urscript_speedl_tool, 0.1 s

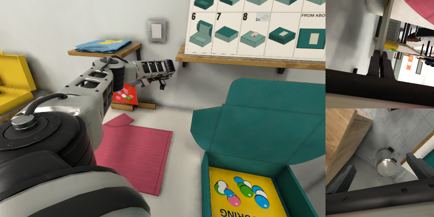R 371 340 -121, 0 100 0, -62 0 79, 110. L -156 306 663, -85 47 25, -27 3 -96, 5. Base. Head 52 35. Camera 1268, 0 57 82, 100 0 0

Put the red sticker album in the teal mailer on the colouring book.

speedl(in_tool([0.000, 0.000, 0.000, 0.00, 0.00, 0.00]), a=5) # right
rq_move(0) # right
speedl(in_tool([-0.006, 0.088, -0.013, 0.24, 0.04, -0.02]), a=5) # left
rq_move(245) # left
set_base([0.000, 0.000, 0.00])
set_head([0.00, 0.00])
